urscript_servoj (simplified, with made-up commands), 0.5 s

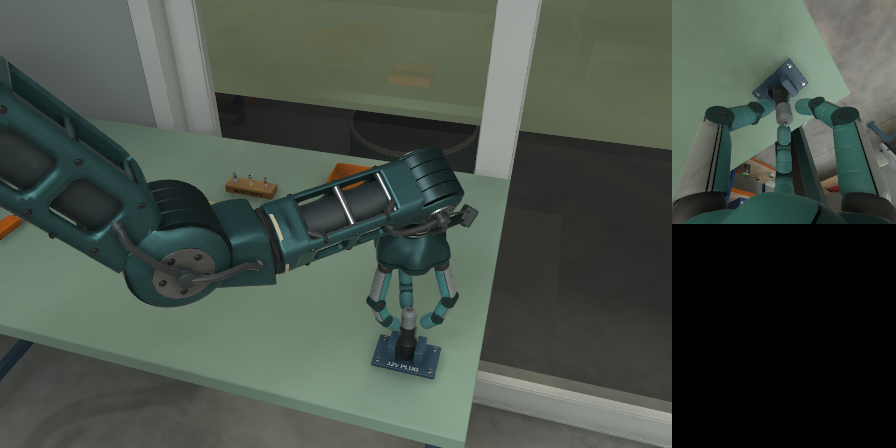R joints 40 26 66 31 -79 111, 458 -266 91, -10 -5 -99, -89 -44 11, 32, tips 0 -24 152, 21 12 153, -21 12 153. Torso joints 833. Base. Camera -105 -427 708, 71 33 -62, 41 -91 -3
servoj([0.7023, 0.4451, 1.1602, 0.5454, -1.3755, 1.9342])
rq_move(200)
set_thumb([0.000, -0.024, 0.152])
set_index([0.021, 0.012, 0.153])
set_middle([-0.021, 0.012, 0.153])
set_torso([0.833])
set_base([0.000, 0.000, 0.0000])

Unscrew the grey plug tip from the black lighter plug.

servoj([0.7026, 0.4469, 1.1567, 0.5473, -1.3789, 1.9255])
rq_move(227)
set_thumb([0.000, -0.016, 0.153])
set_index([0.013, 0.007, 0.153])
set_middle([-0.013, 0.008, 0.153])
